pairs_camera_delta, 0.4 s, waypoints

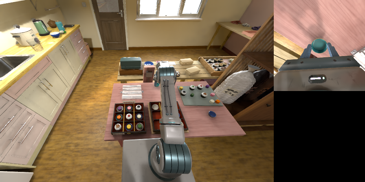R 216 -76 1035, 0 66 75, -68 55 -49, 56. Base. Camera 1570, 0 -66 -75

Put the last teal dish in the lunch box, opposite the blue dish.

position x=-11 y=+34 z=-82 grip=-2 | base forward=+0 left=+0 turn_left=+0.0
